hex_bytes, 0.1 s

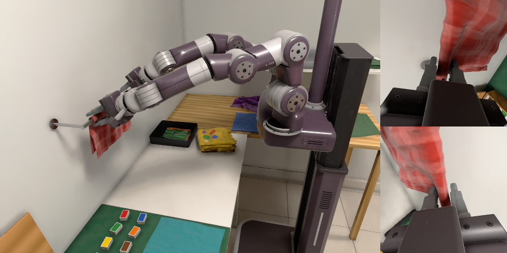R -270 367 953, -77 59 23, -57 -81 16, 28. L -324 368 765, -87 41 26, 40 91 -11, 28. Base. Camera 1565, -2 48 88, 100 5 0

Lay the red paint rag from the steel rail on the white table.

800800800800800800BF0800800800800800800BE4800800800
